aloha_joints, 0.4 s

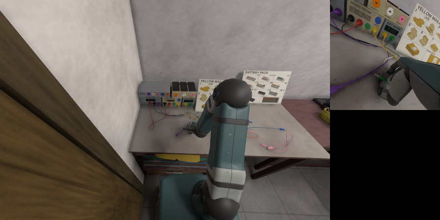R joints 4 36 136 -31 21, 501 -3 -4, 7 21 -97, 94 -35 -1, 1, tips 17 34 106, 19 57 107, 7 44 67. Torso joints 625. Base. Camera 19 176 757, 68 3 -74, 4 -100 0
[0.067, 0.627, 2.377, -0.536, 0.370, 0.01, 0.017, 0.034, 0.106, 0.019, 0.057, 0.107, 0.007, 0.044, 0.067, 0.625, 0.000, 0.000, 0.000]

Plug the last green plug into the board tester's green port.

[0.080, 0.709, 2.447, -0.826, 0.783, 0.00, 0.017, 0.036, 0.105, 0.019, 0.055, 0.106, 0.007, 0.044, 0.068, 0.625, 0.000, 0.000, 0.000]
